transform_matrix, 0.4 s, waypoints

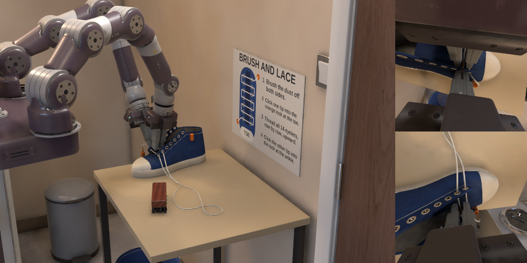R 457 -1 88, -10 14 -98, -99 0 10, 10. L 457 39 79, 1 -57 -82, -100 0 -2, 2. Base. Camera -353 -1557 782, 50 80 -35, 85 -53 -1
right matrix: -0.011 -0.995 -0.102 0.457 -0.990 -0.004 0.141 -0.001 -0.141 0.102 -0.985 0.088; gripper: 0.010
left matrix: -0.015 -1.000 0.013 0.457 -0.819 0.005 -0.574 0.039 0.574 -0.020 -0.819 0.079; gripper: 0.002
base: 0.000 0.000 0.000

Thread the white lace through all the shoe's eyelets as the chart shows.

right matrix: -0.012 -0.995 -0.102 0.457 -0.990 -0.003 0.141 -0.002 -0.141 0.103 -0.985 0.103
left matrix: -0.017 -1.000 0.016 0.457 -0.829 0.005 -0.559 0.049 0.558 -0.023 -0.829 0.079; gripper: 0.000
